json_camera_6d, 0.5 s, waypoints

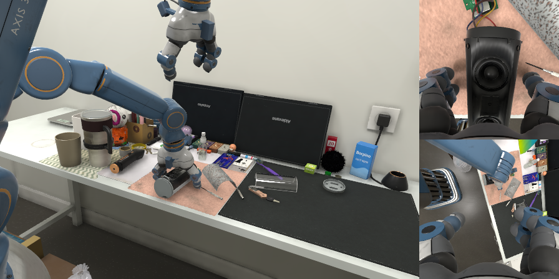R -45 -155 629, -14 78 62, 68 -38 63, 70, tips 0 -47 115, 15 46 116, -15 45 116. L -95 115 915, 4 83 56, 92 18 -34, 100, tips 0 62 116, 16 -60 117, -15 -60 118. Camera 473, 5 -93 -36
{"right": {"position": [-0.045, -0.155, 0.629], "rotation": [-0.720, -0.506, 0.475, 0.680, -0.379, 0.628], "gripper": 0.070, "thumb": [0.000, -0.047, 0.115], "index": [0.015, 0.046, 0.116], "middle": [-0.015, 0.045, 0.116]}, "left": {"position": [-0.095, 0.115, 0.915], "rotation": [0.383, -0.527, 0.759, 0.923, 0.184, -0.338], "gripper": 0.100, "thumb": [0.000, 0.062, 0.116], "index": [0.016, -0.060, 0.117], "middle": [-0.015, -0.060, 0.118]}}

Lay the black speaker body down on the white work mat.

{"right": {"position": [-0.045, -0.155, 0.629], "rotation": [-0.720, -0.505, 0.475, 0.680, -0.379, 0.628], "gripper": 0.070, "thumb": [0.000, -0.047, 0.115], "index": [0.015, 0.046, 0.117], "middle": [-0.015, 0.045, 0.116]}, "left": {"position": [-0.098, 0.055, 0.870], "rotation": [0.383, -0.527, 0.759, 0.923, 0.184, -0.338], "gripper": 0.101, "thumb": [0.000, 0.063, 0.116], "index": [0.016, -0.061, 0.117], "middle": [-0.014, -0.061, 0.117]}}
